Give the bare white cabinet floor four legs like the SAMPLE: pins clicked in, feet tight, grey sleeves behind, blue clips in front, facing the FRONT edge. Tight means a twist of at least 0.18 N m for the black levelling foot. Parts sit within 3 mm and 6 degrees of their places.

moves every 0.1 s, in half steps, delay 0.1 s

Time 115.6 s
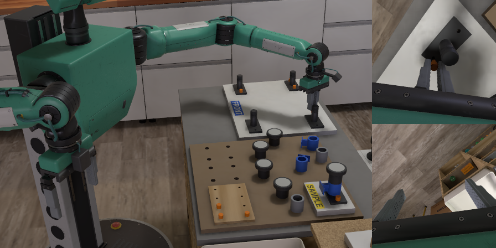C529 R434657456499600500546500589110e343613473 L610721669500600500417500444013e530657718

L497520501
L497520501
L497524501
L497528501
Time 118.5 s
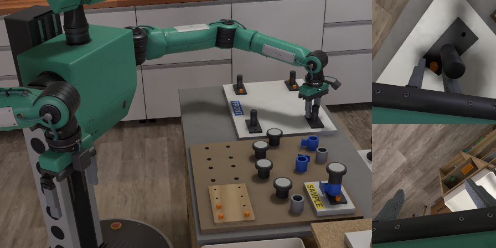C529 R434657456500600500546500589110e343613473 L610728669500600500417500444034e530659717

L497476501
L497450501
L498424499
L497410496
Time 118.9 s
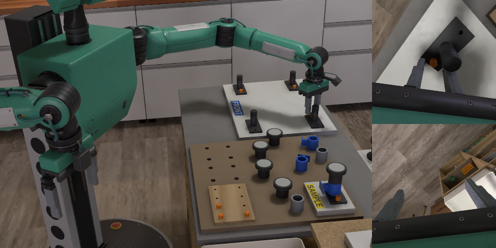C529 R434657456499600500546500589110e343613473 L609723669500600500417500444034e530658718

L495400493e503462499
L492396486
L487396479
L480406466
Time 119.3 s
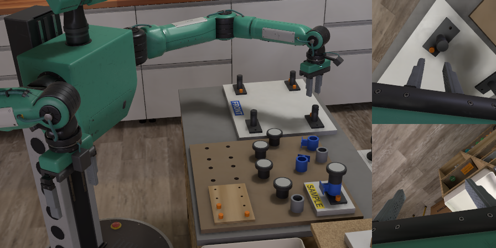C529 R434657456499600500546500589110e343614473 L609702668500600500417500444034e530650718

L466438442
L454474417
L449494407
L446498408
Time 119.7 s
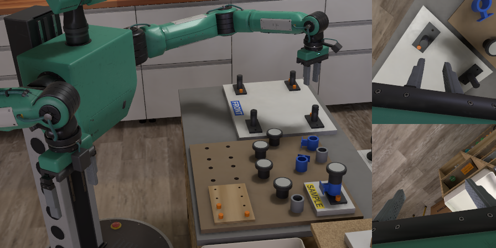C529 R434657456499600500546500589110e343614473 L602688655500600500417500444034e531646716

L446500408
L446500408
L447498406e522494453
L447498406e521492450
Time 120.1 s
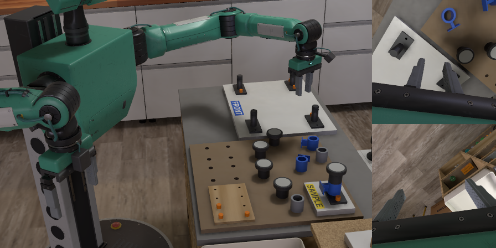C529 R434657456499600500546500589110e343614473 L591688635500600500417501444034e535647709

L447498406
L448500409
L448498409
L448500409
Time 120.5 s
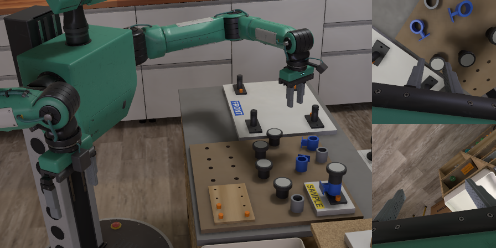C529 R434657456499600500546500589110e343614473 L580688614500600500417501444034e539646698

L446500408
L446500408
L448502409
L449504410e509496418
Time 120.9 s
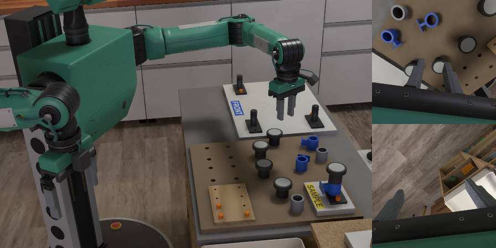C529 R434657456499600500546500589110e343614473 L568689594500600501417501444034e543646683

L449508410499500502500e505494416
L448510409e502500414
L447514411
L448518412
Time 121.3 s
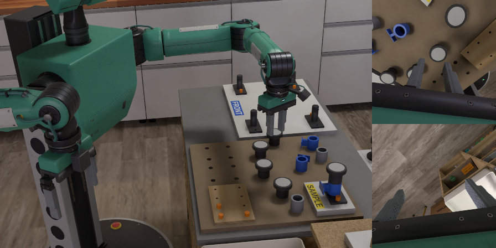C529 R434657456499600500546500589110e343613473 L557690573500600501417500444034e544645665

L450522413
L450526413
L451532415
L452538418
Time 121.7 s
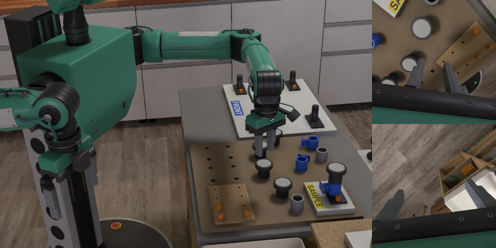C529 R434657456500600500546500589110e343613473 L546696553500600501417500444034e542648646

L453546419
L458552424
L465558439
L471562457
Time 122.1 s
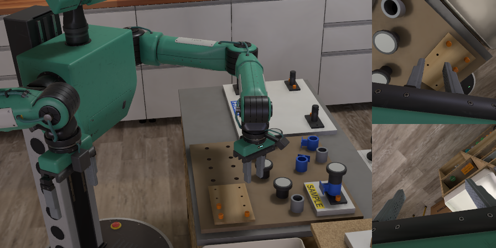C529 R434657456500600500546500589110e343613473 L536706535500600501417500444034e537653628

L482554474
L491542488
L497522498
L499506502
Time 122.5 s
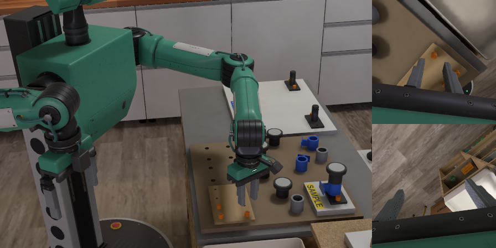C529 R434657456500600500546500589110e343613473 L532718528500600501417500444034e533659621

hold
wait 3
L500498504
hold
hold
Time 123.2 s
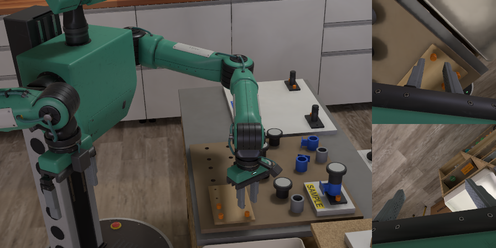C529 R434657456500600500546500589110e343613473 L532719528500600500417500444034e533659621

hold
L498512503
L497526505
L497534505
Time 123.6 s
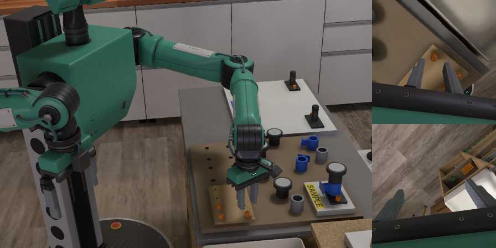C529 R434657456500600500546500589110e343613473 L532721528500600500417500444034e533660621

L498534503
L499528502
L499518502
L498508503
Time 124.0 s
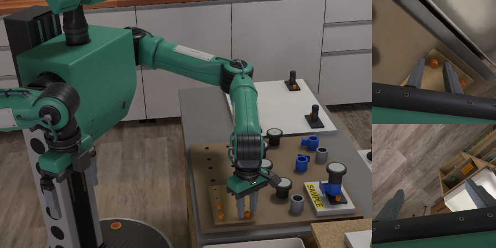C529 R434657456500600500546500589110e343613473 L532728528500600500417500444034e532664621

hold
hold
hold
L499498502500500500467
hold
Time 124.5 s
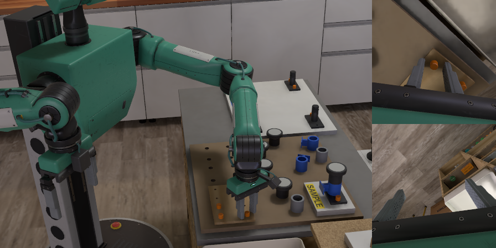C529 R434657456500600500546500589110e343613473 L532729528500600500417500444034e532664621

hold
hold
hold
hold
L499486502
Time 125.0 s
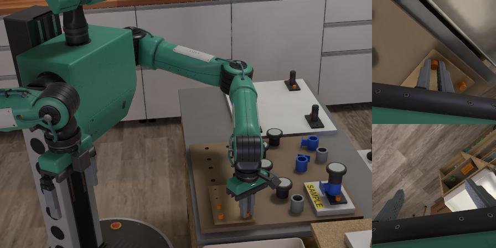C529 R434657456500600500546500589110e343613473 L532729528500600500417500444013e532664621

L499464502
L507446516
L523438538
L538442560
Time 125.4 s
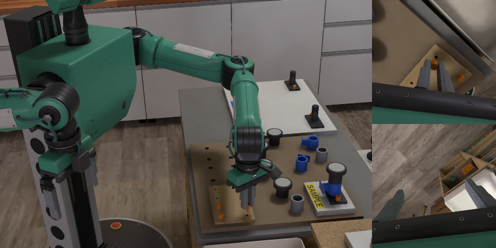C529 R434657456500600500546500589110e343613473 L533721530500600500417500444013e533661622

L549454577
L553466586
L553474589
L555478590
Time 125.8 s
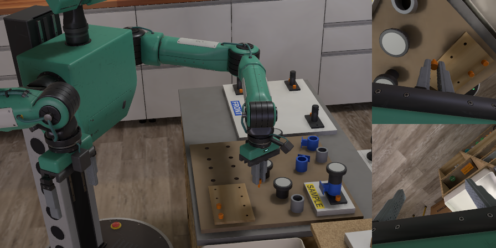C529 R434657456500600500546500589110e343613473 L544712547500600500417500444013e540656638

L555482590
L557486591
L557488591
L557490591
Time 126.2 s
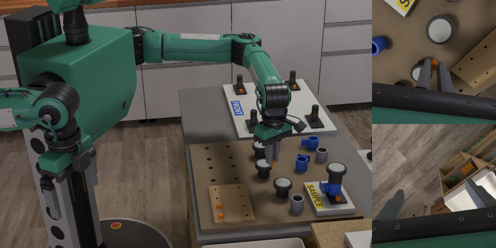C529 R434657456500600500546500589110e343613473 L556708566500600500417500444013e544654657

L556492593
L556496593
L557496591
L555498590
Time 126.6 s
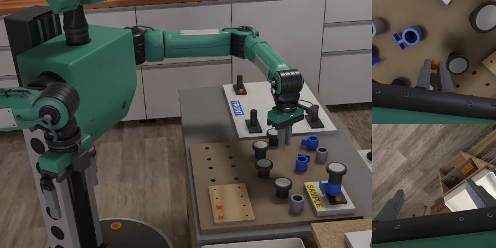C529 R434657456500600500546500589110e343614473 L569707586500600500417500444013e544653674

L555500590
L557502591
L559502592
L556504593e486492554
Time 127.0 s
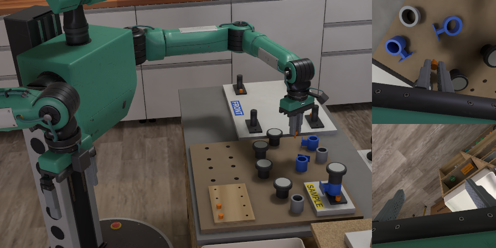C529 R434657456500600500546500589110e343614473 L581707605499600500417500444013e542653688

L556504593
L555504590
L558508589499500497500
L557512591
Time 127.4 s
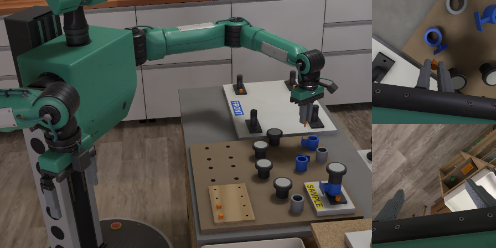C529 R434657456500600500546500589110e343614473 L594709625499600500417499445013e539653699

L555514590
L551518585
L549522577
L538524563
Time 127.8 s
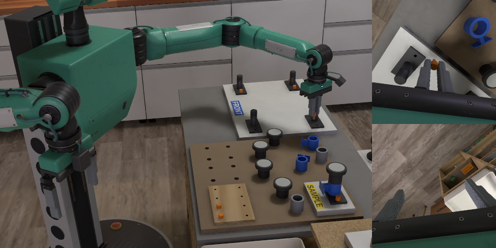C529 R434657456500600500546500589110e343614473 L606713644500600500417500445013e536654706

L525524541
L512518523
L503508511
hold
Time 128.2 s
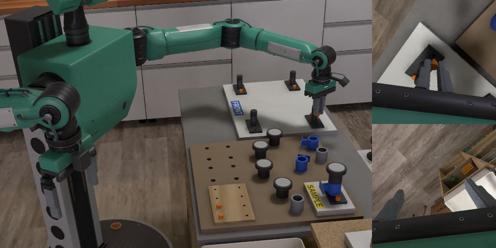C529 R434657456500600500546500589110e343614473 L611718652500600500417500445013e535656707

hold
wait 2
L498498499
L499498497
hold
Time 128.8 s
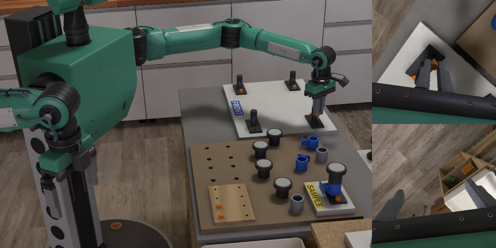C529 R434657456500600500546500589110e343614473 L611718652500600500417500445013e535656708

hold
L497498501
hold
L497500501
L497510501
L496520503
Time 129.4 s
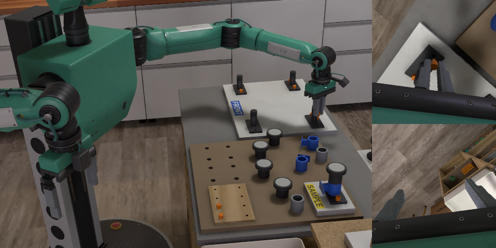C529 R434657456500600500546500589110e343614473 L611718652500600500417500445013e535656707

L496524503
L498524503
L499522502
L497520501
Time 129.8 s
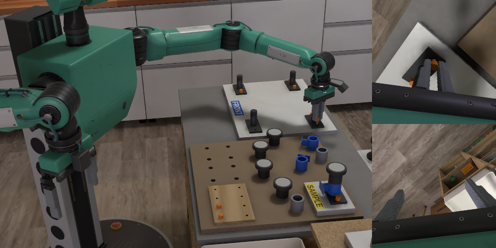C529 R434657456500600500546500589110e343614473 L610723652500600500417500445013e535658707

L497522501
L497526501
L497534501
L497534501
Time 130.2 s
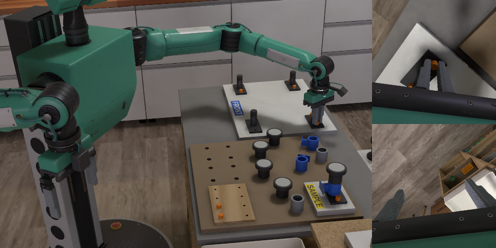C529 R434657456500600500546500589110e343614473 L610727652501600500417500444013e535660707

L497534501
hold
L496512503
L496494503
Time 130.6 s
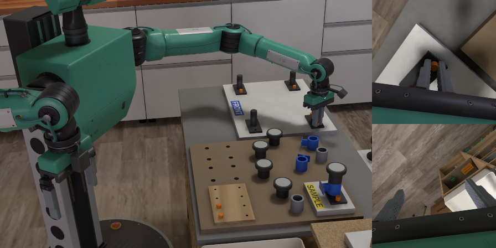C529 R434657456500600500546500589110e344614473 L611729652501600500417500444013e536661706

L496492503
hold
hold
hold
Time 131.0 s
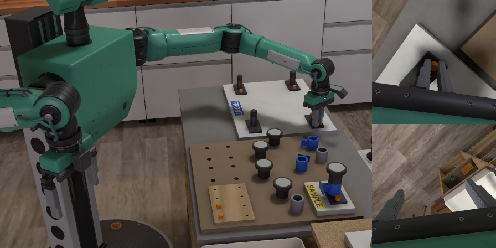C529 R434657456499600500546500589110e343614473 L611729652500600500417500445013e535661707

hold
L497494501502500501521e502492492
L497498501
hold
L497496501
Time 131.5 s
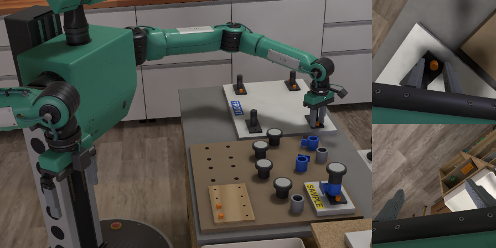C529 R434657456500600500546500589110e343613473 L610728652500600500417500444034e536659706

L498472499
L497448498
L490426492
L484412484
